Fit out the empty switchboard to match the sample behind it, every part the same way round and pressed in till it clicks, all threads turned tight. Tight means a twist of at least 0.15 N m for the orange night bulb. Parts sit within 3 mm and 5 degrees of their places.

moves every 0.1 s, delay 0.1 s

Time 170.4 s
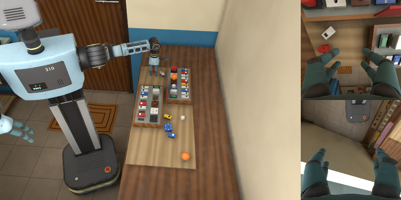C549 R373674353500600500595500532112t519434631i519566631m481566631r481434631e298626363 L503752543500600499486499401052t519534631i519466631m481466631r481534631e435695513

L493521562e531494502
L495525541502502500500e526498499
L497521522
hold
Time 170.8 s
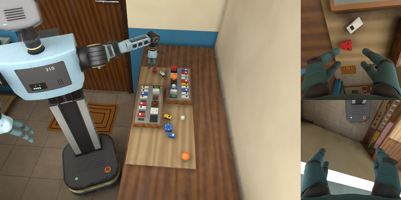C549 R373674353500600500595500532112t519434631i519566631m481566631r481434631e298626363 L501758561500600498483498401052t519534631i519466631m481466631r481534631e444693513

hold
hold
hold
hold
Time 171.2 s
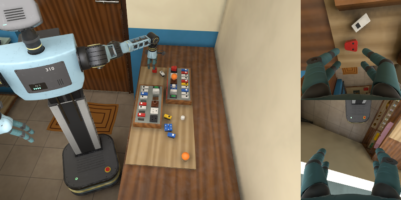C549 R373674353500600500595500532112t519434631i519566631m481566631r481434631e298626363 L501760563500600500483500401052t519534631i519466631m481466631r481534631e444693513

hold
L499518500
L499532500500499499500
L500535499
L500527500
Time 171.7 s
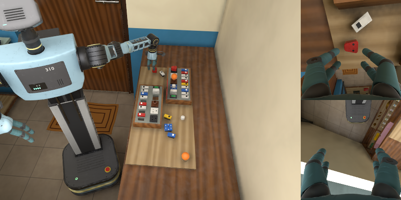C549 R373674353500600500595500532112t519434631i519566631m481566631r481434631e298626363 L500764563500600500483500401052t519534631i519466631m481466631r481534631e446694513

hold
L499508500t500494500i500506500m500506500r500494500
L499503500t500488500i500512500m500512500r500488500
L500501500t500488500i500512500m500512500r500488500
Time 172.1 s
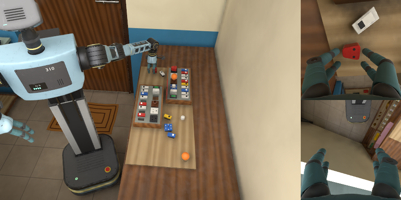C549 R373674353500600500595500532112t519434631i519566631m481566631r481434631e298626363 L501771563500600500484500401047t519531631i519468631m481469631r481531631e448695511

L500500500t500489500i500512500m500511500r500489500
Lt500492497i500514496m500513496r500487496
Lt500479491i500533485m500528486r500471486
Lt500469483i500547469m500539473r500460472
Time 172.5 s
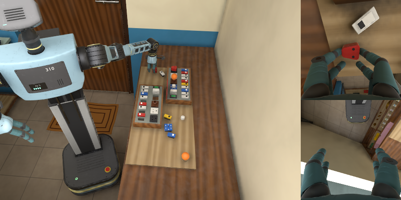C549 R373674353500600500595500532112t519434631i519566631m481566631r481434631e298626363 L501771563500600500484500401033t519524631i519475632m481484629r481516630e448695511

Li500547469m500532477r500468476
Lt500466483i500550467m500527482r500473481
L500498499
L500485497500501500500i500549467
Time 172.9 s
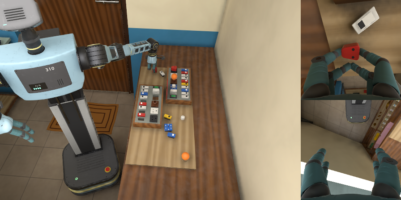C549 R373674353500600500595500532112t519434631i519566631m481566631r481434631e298626363 L501771563500600500484500401031t519522630i519475631m481495624r481505624e448695511

L500468492500503500500m500526481r500473480e481499504
L500454477500509500500e468501504
L499448458499516500500e461503502
L499456438499523501500e460506498
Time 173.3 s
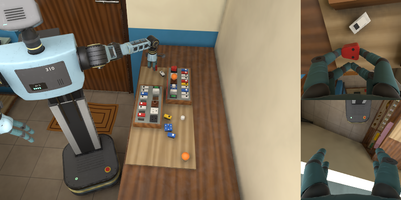C549 R373674353500600500595500532112t519434631i519566631m481566631r481434631e298626363 L501761559501600501479501402031t519522630i519475631m481495625r481505625e439695512

L499469424499528501500e464509494
L500484415499532501500e470511491
L500494410498534501500e478511490
L504499409498536501500e488511490
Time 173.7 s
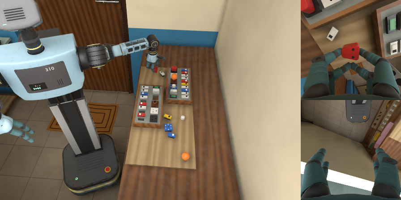C549 R373674353500600500595500532112t519434631i519566631m481566631r481434631e298626363 L502751540501600501455502411031t519522630i519475631m481495625r481505625e430697511

L509501409498536501500e500510492
L515501410498537501500e513509494
L520501411498537501500e524508495
L520501411498536501500e531508494
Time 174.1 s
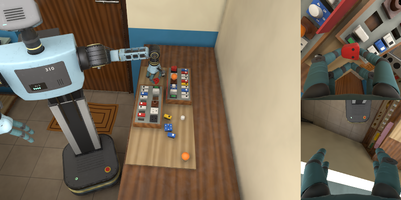C549 R373674353500600500595500532112t519434631i519566631m481566631r481434631e298626363 L505751509500600501421501438031t519522630i519475631m481495625r481505625e430701508

L516501410499535501500e534509492
L508501409499533500500e533509491
L499501409499532500500e531509489
L489504411499531500500e528508488
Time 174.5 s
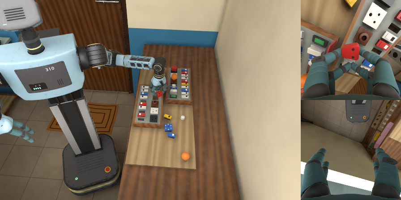C549 R373674353500600500595500532112t519434631i519566631m481566631r481434631e298626363 L510751484499600501406500467031t519522630i519475631m481495625r481505625e438703506

L481508415498529500500e529500494
L479514432498524501500e524498497
L481519452498518501500
L487516472
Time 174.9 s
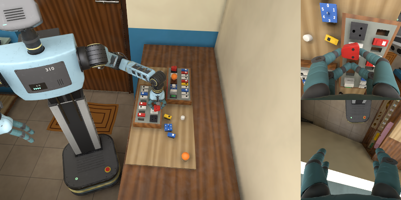C549 R373674353500600500595500532112t519434631i519566631m481566631r481434631e298626363 L507753458500600501400500498031t519522630i519475631m481495625r481505625e447704504

Lt499467484i500550466m500526480r500473479
L497505495499502500500
hold
hold
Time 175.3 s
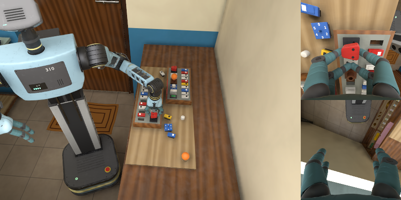C549 R373674353500600500595500532112t519434631i519566631m481566631r481434631e298626363 L504756451499600500400499507031t518522630i519475631m481495625r481505625e449704503

L500501500
L500501500
L500504500499500499500
L499506500498499499500
L499507500
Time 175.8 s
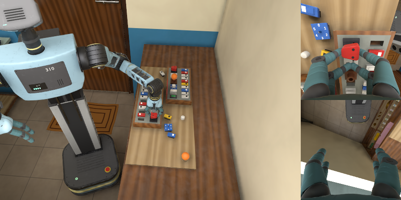C549 R373674353500600500595500532112t519434631i519566631m481566631r481434631e298626363 L504757451499600500400499507031t518522630i519475631m481495625r481505625e449704503

L499507500499499499500
L499506500
L500506500
L499506501
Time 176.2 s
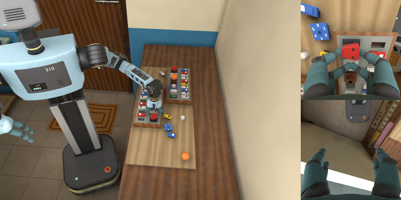C549 R373674353500600500595500532112t519434631i519566631m481566631r481434631e298626363 L504759450500600499400501506031t518522630i519475631m481495625r481505625e448705503

L499506501
L499506501
hold
hold
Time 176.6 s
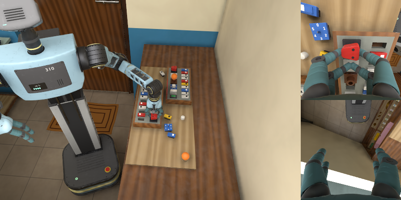C549 R373674353500600500595500532112t519434631i519566631m481566631r481434631e298626363 L504760451501600498400501506031t518522630i519475631m481495625r481505625e448705504

Lt501468485i500550465
hold
hold
L499503500t500483494i500530487m500515491r500485491
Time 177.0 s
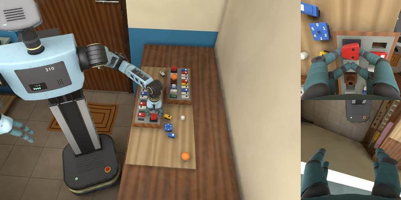C549 R373674353500600500595500532112t519434631i519566631m481566631r481434631e298626363 L504760451501600498400501506031t519522630i519475631m481495625r481505625e448705504

Lt499500500i500499500m500499500r500499500
Lt499502500i500498500m500498500r500502500
Lt500504500i500496500m500496500r500504500
Lt500511501i500491500m500483503r500518503
Lt500513501i500490500m500479504r500521504
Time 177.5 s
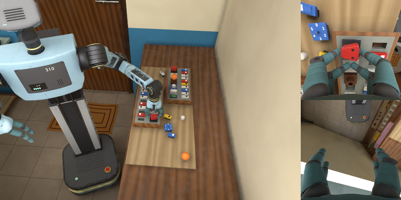C549 R373674353500600500595500532112t519434631i519566631m481566631r481434631e298626363 L504760451500600499400500506041t518527630i519470631m481489626r481511626e448705503

Lt500507501i500494500m500480504r500520504
Lt500501501i500499500m500486503r500514503
Lt500498500i500502500
Lm500495501r500505501
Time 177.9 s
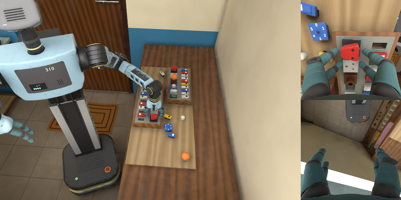C549 R373674353500600500595500532112t519434631i519566631m481566631r481434631e298626363 L504760451500600499400500506054t518534631i519464631m481470630r481530631e448705503

hold
L500500500
L500491500
L500475500501500500500e505498500
L500470500t500488500i500512500m500512500r500488500
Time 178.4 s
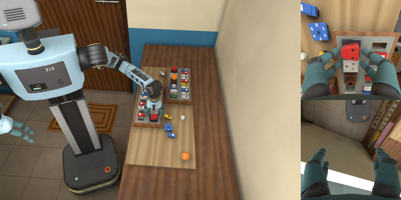C549 R373674353500600500595500532112t519434631i519566631m481566631r481434631e298626363 L504759450501600499400501506051t518533631i519466631m481467631r481533631e448704504

L500478500
Lt500488500i500513500m500512500r500488500
L500498500t500488500i500513500m500512500r500487500
L500501500t500496499i500507498m500506499r500493498
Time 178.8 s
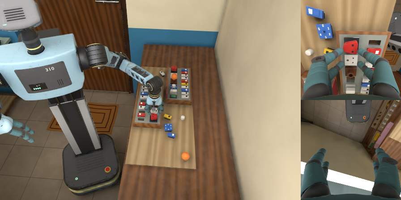C549 R373674353500600500595500532112t519434631i519566631m481566631r481434631e298626363 L504752450501600499400501506030t518522631i519476632m481477631r481523631e449704504

L500502500t500485494i500523490m500522491r500477490
L500507500t500498499i500505499m500504499r500496499
L499515500t500487495i500519492m500519492r500481492
L499519501t500503503i500494504m500495504r500506504
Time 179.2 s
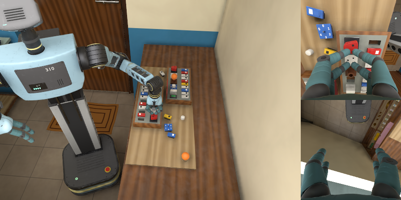C549 R373674353500600500595500532112t519434631i519566631m481566631r481434631e298626363 L504753450500600500400500506002t518510628i519493628m481492628r481507627e450704504

L500517501t500495499i500508497m500509497r500492497
L500513501t500487494i500521488m500522487r500478487
L501512501501500500500t500506504i500492504m500495503r500506503
Li500491504m500493503
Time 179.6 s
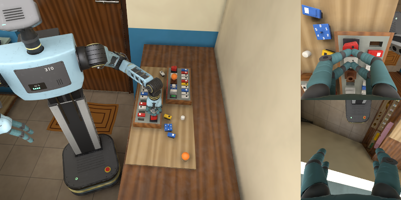C549 R373674353500600500595500532112t519434631i519566631m481566631r481434631e298626363 L504756450500600499400500506000t518507627i519496627m481494628r481505628e449704504

Li500490504m500492503r500508503
L501509501t501508503i500491503m500495501
Lt501509504i500490504
Lt501510504i500490504
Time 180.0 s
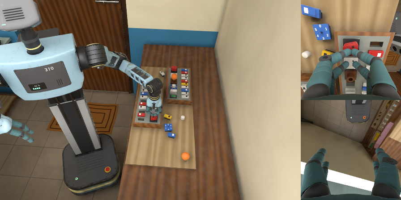C549 R373674353500600500595500532112t519434631i519566631m481566631r481434631e298626363 L504756450500600499400500506000t518507628i519493628m481487631r481513631e449704504

Lt500503502i500500501m500507497r500492497
L501510501t500492496i500516492m500523488r500477488
L501511501t500482490i500529481m500535477r500465477
Lt500479487i500532476m500533475r500468475
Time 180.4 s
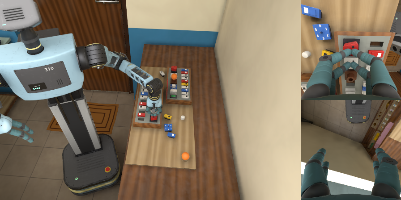C549 R373674353500600500595500532112t519434631i519566631m481566631r481434631e298626363 L504756450500600499400500506000t518507627i519496627m481494628r481505628e449704504

Lt500480489i500529478m500531477r500470477
hold
Lt500505503i500498502m500499501r500500501
Lt500495498i500513494m500514493r500485492
Lt500485492i500525483m500528481r500472481
L501503501t500487493i500523485m500525483r500474483
L501492501t500495499i500509495m500511493r500489493e501500499
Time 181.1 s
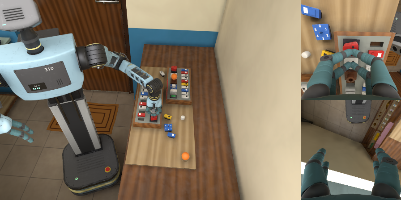C549 R373674353500600500595500532112t519434631i519566631m481566631r481434631e298626363 L504757450500600499400500506000t518507627i519497627m481495628r481505628e449704504

L504483498501492500500t500513504i500485504m500487502r500513502e506501496
L510479493501479500500t500528504i500468504m500470503r500530503e515500494
L516482487501462500500i500469504m500471503r500529503e526498492
L524488482500444500500e536495489
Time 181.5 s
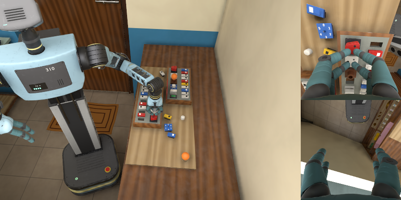C549 R374674353500600500595500532112t519434631i519566631m481566631r481434631e298626363 L505753450500600500400500499016t518518630i519487630m481486630r481514630e451704503

L530494478500432500500e539494486
L533499475500425500500e540494482
L533505474500422500500e538495479
L533513474500421500500e531503473
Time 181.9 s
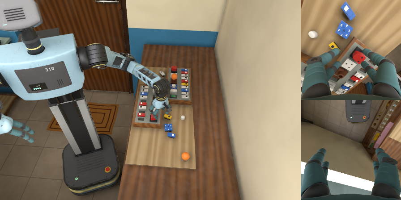C549 R374674353500600500595500532112t519434631i519566631m481566631r481434631e298626363 L515750442499600500429500430054t518535631i519465631m481465631r481535631e465703497

L529522478500430499500
L522530484500448499500
L513529490500468499500
L505521495500484499500
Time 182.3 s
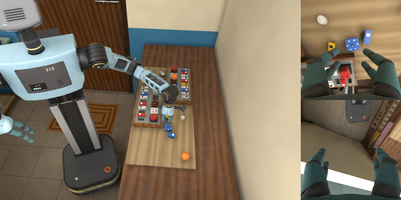C549 R373674353500600500595500532112t519434631i519566631m481566631r481434631e298626363 L524755436499600500487500401054t518535631i519465631m481465631r481535631e471705491

hold
hold
hold
hold
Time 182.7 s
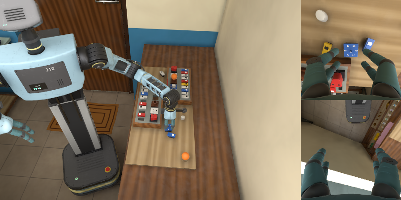C549 R373674353500600500595500532112t519434631i519566631m481566631r481434631e298626363 L525760435500600500501500400054t518535631i519465631m481465631r481535631e471706488

hold
L500517500
L501532500
L501535500
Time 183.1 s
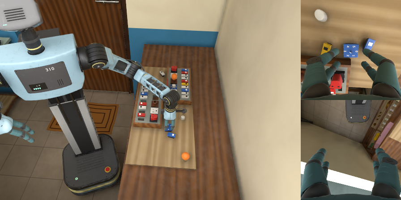C549 R373674353500600500595500532112t519434631i519566631m481566631r481434631e298626363 L525763435500600500501500400054t518535631i519465631m481465631r481535631e471707488

L500527500
hold
L499508501t500495500i500505500m500505500r500495500
L499503501
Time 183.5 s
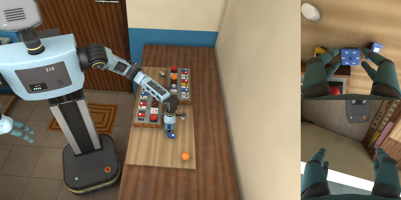C549 R373674353500600500595500532112t519434631i519566631m481566631r481434631e298626363 L525771435500600500501500400053t518535631i519465631m481465631r481535631e470708487

Lt500495500i500505500m500505500r500495500
Lt500495500i500505500m500505500r500495500
L500500500t500495500i500505500m500505500r500495500
Lt500488497i500519495m500519495r500481495e497502498
Lt500476491i500537484m500537484r500463484
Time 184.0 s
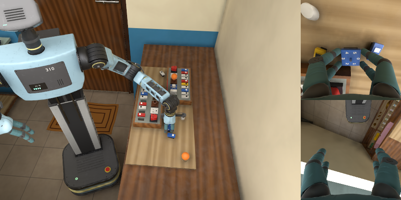C549 R373674353500600500595500532112t519434631i519566631m481566631r481434631e298626363 L525771435500600500501500400043t518529631i519470631m481470631r481529631e470708487

L499500501500499500500t500469486i500547474m500547474r500454474
Lt500472488i500543477m500543478r500458478
Lt501474490i500541480m500540480r500461480
L499498500t501476491i500539482m500538482r500463483
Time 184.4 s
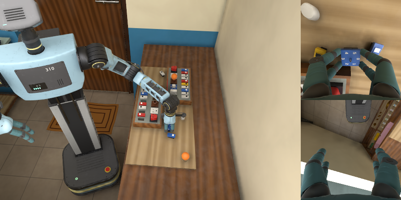C549 R373674353500600500595500532112t519434631i519566631m481566631r481434631e298626363 L525771435500600500502500400039t518527630i519472631m481472631r481527631e469708486

L499487502499499500500t500477492i500538483m500538483
L498473505499496500500r500464484
L495458517499488499500
L491450530500478499500e487490527
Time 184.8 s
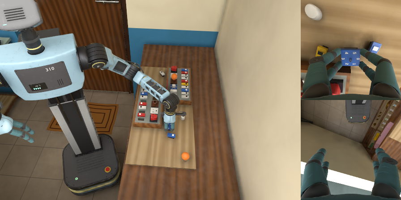C549 R374674353500600500595500532112t519434631i519566631m481566631r481434631e298626363 L525766435500600500504500400039t518527630i519472631m481472631r481527631e469707489

L487455546500465499500e477488535
L484465558499455498500e467487539
L482478567499448498500
L481488573500445498500
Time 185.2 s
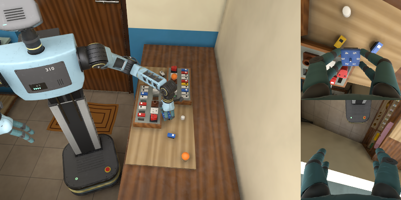C549 R373674353500600500595500532112t519434631i519566631m481566631r481434631e298626363 L521752449503600498540497408039t518527630i519472631m481472631r481527631e459704500

L479495575501443498500
L476500575501443497500
L473508573502444497500e440507503
L471515568502447498500e443508496
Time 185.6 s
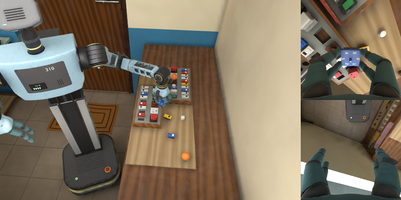C549 R373674353500600500595500532112t519434631i519566631m481566631r481434631e298626363 L515750469505600500581495441039t518527630i519472631m481472631r481527631e445705504

L476523553502458499500
L482526535502471499500
L490521519
L495513509
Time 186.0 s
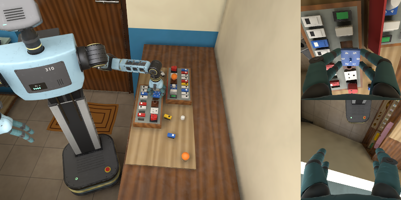C549 R373674353500600500595500532112t519434631i519566631m481566631r481434631e298626363 L507756487507600504599494488039t518527630i519472631m481472631r481527631e429707502

L498506504501497500500
hold
hold
hold
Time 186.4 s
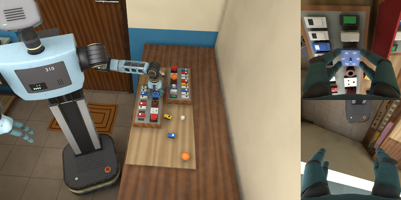C549 R373674353500600500595500532112t519434631i519566631m481566631r481434631e298626363 L506758489507600505599494492039t518527630i519472631m481472631r481527631e428707501

L500505501
L500508501
L500509501
L499508500
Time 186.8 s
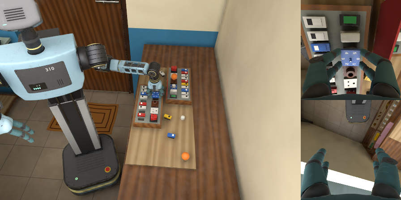C549 R373674353500600500595500532112t519434631i519566631m481566631r481434631e298626363 L506760489507600505599494492039t518527630i519472631m481472631r481527631e428708501

L498506499500499500500
L497504498
L498503499498500502500
L499503500496500504500
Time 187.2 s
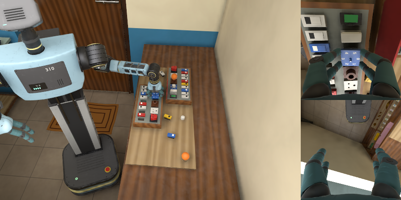C549 R373674353500600500595500532112t519434631i519566631m481566631r481434631e298626363 L506761489506600505600494493039t518527630i519472631m481472631r481527631e428708501

L501503501495500506500
L501503501494500507500
L501504501
L501505501
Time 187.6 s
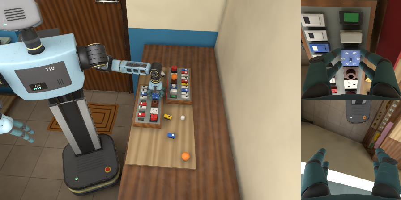C549 R373674353500600500595500532112t519434631i519566631m481566631r481434631e298626363 L506762489501600500600499493039t518527630i519472631m481472631r481527631e430708501

L500504501
hold
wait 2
Lt500488497i500521494m500521494r500481494
Lt500501500i500501500m500501500r500501500
